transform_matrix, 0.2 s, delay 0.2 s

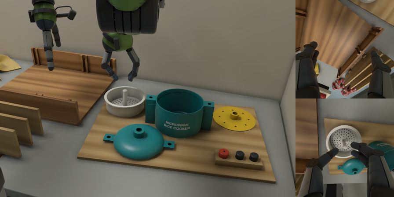R 580 -223 918, -5 -12 -99, -3 -99 12, 30, tips 0 -24 146, 12 23 147, -12 23 147. L 602 -12 985, 8 -2 -100, -99 -11 -7, 126, tips 0 75 145, 12 -74 147, -12 -74 147. Base. Camera -244 -228 1340, 85 -8 -52, -7 -100 3
right matrix: 0.998 -0.034 -0.053 0.580 -0.040 -0.992 -0.118 -0.223 -0.048 0.120 -0.992 0.918; gripper: 0.030; thumb: 0.000 -0.024 0.146; index: 0.012 0.023 0.147; middle: -0.012 0.023 0.147
left matrix: 0.110 -0.991 0.077 0.602 -0.993 -0.112 -0.021 -0.012 0.029 -0.074 -0.997 0.985; gripper: 0.126; thumb: 0.000 0.075 0.145; index: 0.012 -0.074 0.147; middle: -0.012 -0.074 0.147
base: 0.000 0.000 0.000

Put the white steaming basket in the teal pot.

right matrix: 0.926 -0.371 -0.070 0.570 -0.377 -0.918 -0.121 -0.224 -0.020 0.139 -0.990 0.914; thumb: 0.000 -0.024 0.145; index: 0.012 0.023 0.146; middle: -0.012 0.023 0.146
left matrix: 0.109 -0.991 0.079 0.602 -0.994 -0.111 -0.021 -0.012 0.029 -0.076 -0.997 0.985
